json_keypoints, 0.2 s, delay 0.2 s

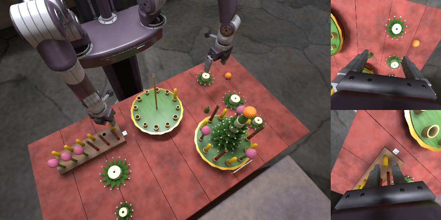R 347 -221 912, 1 0 -100, 65 76 1, 34. L 373 364 1005, 0 0 -100, 0 100 0, 94. Base. Camera 766 -149 1662, -40 23 -89, 50 86 0
{"right": {"points": [345.5, -221.0, 1032.3, 329.3, -241.2, 912.1, 363.9, -200.3, 912.5]}, "left": {"points": [373.3, 364.1, 1124.8, 373.0, 421.1, 1004.8, 373.0, 307.1, 1004.8]}, "base": [0.0, 0.0, 0.000]}

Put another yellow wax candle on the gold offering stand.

{"right": {"points": [345.4, -223.0, 999.4, 329.4, -243.3, 879.2, 364.0, -202.4, 879.6]}, "left": {"points": [373.6, 363.9, 1124.7, 373.4, 420.9, 1004.7, 373.4, 306.9, 1004.6]}, "base": [0.1, 0.1, 0.000]}
